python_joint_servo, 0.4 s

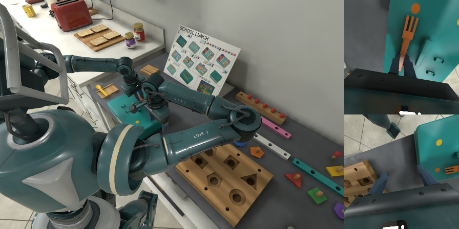R joints 101 65 -90 138 -79 93 -66, 299 -217 129, 0 1 -100, 64 77 0, 80. L joints 97 5 -99 82 92 -75 128, 479 -72 89, 14 -11 -98, -76 62 -17, 13. Torso joints 375. Base. Camera -164 -391 730, 65 16 -74, 20 -98 -3
right.servo_j([1.756, 1.130, -1.569, 2.413, -1.385, 1.617, -1.157])
right.gripper.move(0.080)
left.servo_j([1.697, 0.082, -1.721, 1.423, 1.607, -1.314, 2.232])
left.gripper.move(0.013)
torso.move(0.375)
base.move(0.000, 0.000, 0.000)

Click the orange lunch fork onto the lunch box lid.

left.servo_j([1.692, 0.051, -1.716, 1.360, 1.655, -1.373, 2.189])
left.gripper.move(0.007)
